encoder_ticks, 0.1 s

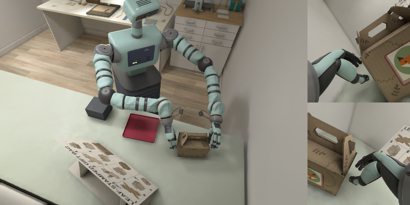R joints 85 35 -69 77 62 -87 133, 684 -66 81, 28 27 -92, 82 -56 9, 30, tips 14 17 104, 18 60 105, 4 60 105. L joints 85 38 -89 47 36 13 67, 770 102 77, 43 -49 -76, -74 29 -61, 37, tips 13 -14 105, 18 -64 106, 3 -64 105. Torso joints 212. Base. Camera 993 -359 872, -58 30 -76, 44 90 2
3018,2442,1260,2929,2754,1054,3566,30,14,17,104,18,60,105,4,60,105,3018,2481,1036,2588,2456,2196,2815,37,13,-14,105,18,-64,106,3,-64,105,212,0,0,2048

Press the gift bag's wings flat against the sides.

3019,2441,1260,2928,2754,1054,3566,30,13,18,105,19,61,105,4,60,105,3018,2482,1038,2590,2456,2194,2815,38,13,-14,105,17,-65,105,3,-64,105,212,0,0,2048
